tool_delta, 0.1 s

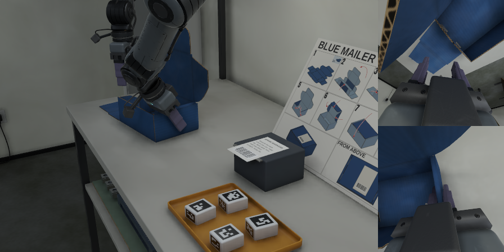R -51 477 1186, 44 85 30, 57 -1 -82, 14. L -215 402 1397, 0 100 -3, -34 -3 -94, 58. Base. Camera 511, -2 38 93, 100 4 0

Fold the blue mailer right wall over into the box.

R490501516494501497512 L467476503499502455460 B500500500
